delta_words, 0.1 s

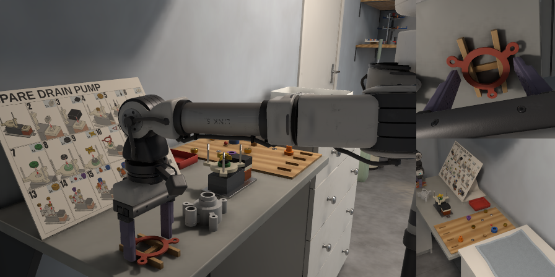R -101 340 577, 0 100 0, -58 0 -81, 80. Base. Camera 363, 0 26 97, 100 -1 0

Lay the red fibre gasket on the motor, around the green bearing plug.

R up 1 tipaway 0
